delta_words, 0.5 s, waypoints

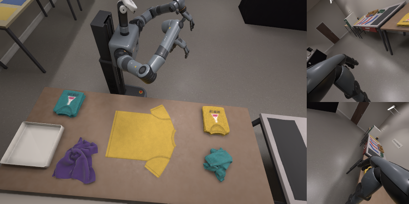R 241 733 845, 0 100 0, 98 0 -18, 96, tips 17 -13 122, 29 106 123, 6 107 125, -18 107 121. L 345 773 1220, 0 100 0, -98 0 18, 96, tips 17 13 122, 29 -106 123, 6 -107 125, -18 -107 121. Base. Camera 1085, 6 87 49, 100 -7 0

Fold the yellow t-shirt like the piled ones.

R left 1 tipaway 0 L left 1 tipaway 0 B618500502
